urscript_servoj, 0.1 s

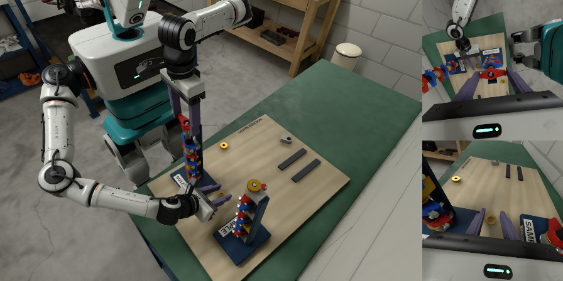R joints 69 31 -88 71 -50 48 -76, 536 7 40, 0 82 -58, 100 0 0, 43. L joints 123 3 -91 73 -58 99 -20, 414 -39 335, 0 0 -100, -100 6 0, 79. Torso joints 380. Base. Camera 832 -311 835, -49 43 -76, 66 76 1
servoj([1.2026, 0.5374, -1.5308, 1.2440, -0.8720, 0.8441, -1.3290]) # right
rq_move(169) # right
servoj([2.1493, 0.0517, -1.5931, 1.2812, -1.0146, 1.7353, -0.3571]) # left
rq_move(98) # left
set_torso([0.380])
set_base([0.000, 0.000, 0.0000])

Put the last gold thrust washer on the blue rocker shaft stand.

servoj([1.1947, 0.5411, -1.5304, 1.2457, -0.8720, 0.8412, -1.3363]) # right
servoj([2.1376, 0.0614, -1.6194, 1.3211, -1.0175, 1.6939, -0.3456]) # left
rq_move(117) # left
set_torso([0.382])
set_base([0.000, 0.000, -0.0002])
